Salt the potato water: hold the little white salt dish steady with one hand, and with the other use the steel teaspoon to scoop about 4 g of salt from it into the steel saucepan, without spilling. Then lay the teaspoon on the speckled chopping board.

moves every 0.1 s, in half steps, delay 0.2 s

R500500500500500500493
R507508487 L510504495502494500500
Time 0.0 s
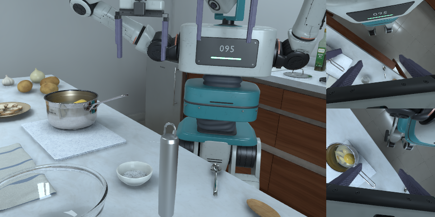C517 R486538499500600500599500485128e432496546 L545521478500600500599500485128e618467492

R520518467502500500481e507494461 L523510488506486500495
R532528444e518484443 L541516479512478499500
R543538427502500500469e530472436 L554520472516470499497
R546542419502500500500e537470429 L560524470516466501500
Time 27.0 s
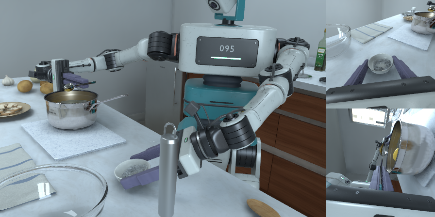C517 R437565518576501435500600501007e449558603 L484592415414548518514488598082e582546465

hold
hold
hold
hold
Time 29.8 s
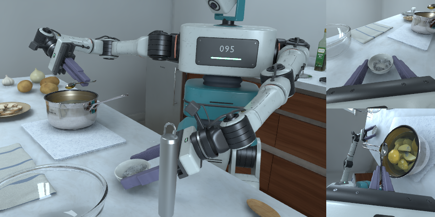C517 R439563514569549446458587525007e443544602 L484592415414548518514488598082e582546464

R503500430517470549500e439468402 Le494500500
R507504423513466549500e442480388
R506504419509464547500
R512506415507462544500
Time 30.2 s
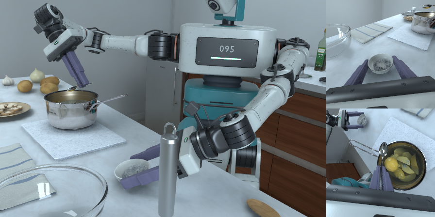C517 R440563501549583471421555525007e431536586 L484592415414548518514488598082e582546464

R518510413505460540500
R524514410504458534500
R528516410502458528500
R532518410500458524500
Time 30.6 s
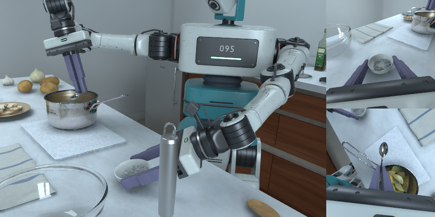C517 R442564482524596488403524502007e423532558 L484592415414548518514488598082e583546464

R534520409500458522500
R536520407500458522500
R538520407498460522500
R538522407498460524500
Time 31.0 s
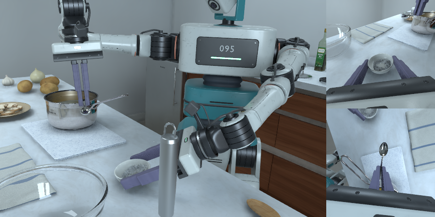C517 R449568463507600495405506471007e425530533 L484592415414548518514488598082e583546464

R540522407496458526500e544490413
R544524409496460528500
R546526415494462532500
R547530421491464537500
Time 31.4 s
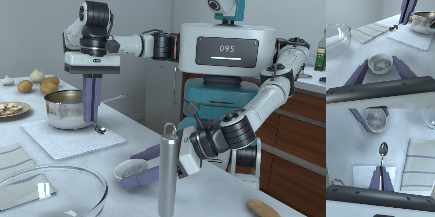C517 R457573442491599494419489443007e433529511 L484592415414548518514488598082e582546464

R543532429487466539500
R530536448479470542500
R518538469469474540500
R509532485470480530500
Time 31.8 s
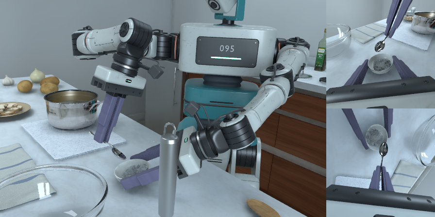C517 R467579425467593484443467425007e445529495 L484592415414548518514488598082e582546464

R504520494479488519500
R502510498491494509500
hold
R500500500500500500500
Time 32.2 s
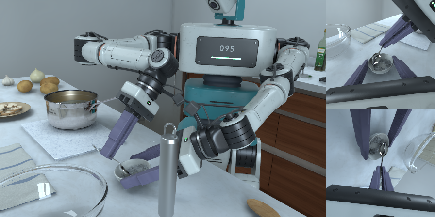C517 R470586420450577461466441427007e445533495 L484592415414548518514488598082e582546464

hold
hold
hold
hold
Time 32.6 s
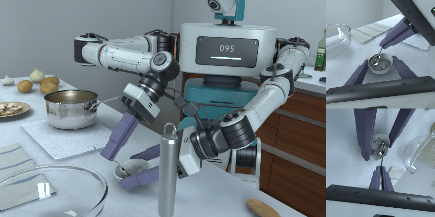C517 R470586420450576459467439427007e445533495 L484592415414548518514488598083e582546464

hold
hold
hold
hold
